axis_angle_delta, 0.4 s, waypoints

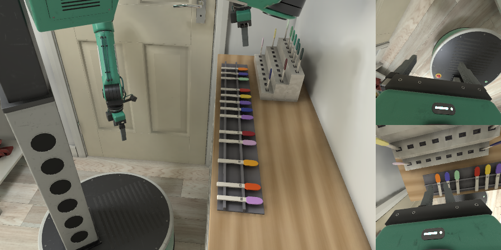R 625 -17 975, 16 -10 -98, -57 -82 -1, 27. L 175 253 526, 0 0 -100, -2 -100 0, 110. Camera -77 -839 1412, 39 68 -62, 88 -48 1

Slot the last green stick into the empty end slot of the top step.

right position: -6.0 -3.5 -6.2; rotation: 0.58 0.82 0.00 26.8
left position: 0.0 0.0 0.0; rotation: 0.43 0.06 0.90 0.1
